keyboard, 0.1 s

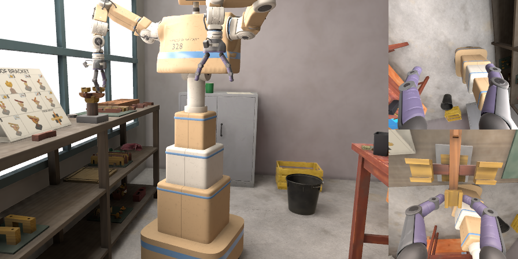R -491 79 1715, 4 100 0, 24 -1 97, 33, tips 0 -25 145, 0 25 146. L 78 12 1305, 0 100 0, -90 0 44, 126, tips 0 75 146, 0 -74 147. Base. Camera 1078, 0 17 99, 100 -1 0

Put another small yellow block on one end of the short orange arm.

R> z5
